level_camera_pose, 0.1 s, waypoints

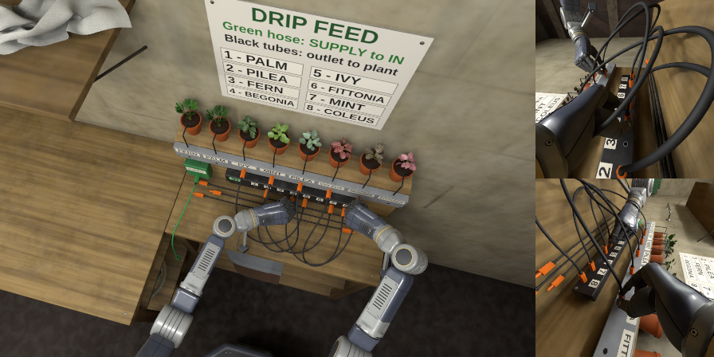R 271 1030 335, 17 58 80, -98 0 21, 1, tips 16 37 124, 16 59 124, 7 45 63, -10 43 56, -22 42 51. L 79 1141 376, 51 49 71, -85 41 33, 1, tips 16 -37 124, 16 -59 125, 7 -45 63, -10 -43 56, -22 -41 51. Base. Camera 1985, 1 93 38, 100 -1 0
R568758334517558580402500521001t500500500i500500500m500500500r500500500l500500500 L520785344551549571415541533001t500500500i500500500m500500500r500500500l500500500 B500500500

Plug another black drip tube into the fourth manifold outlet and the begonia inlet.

R568757335517557580402500521001t504536480i507465480r500499500l501499500 L520785346550549571415541533000t504462479i507537478m500501501r501501499l501501500
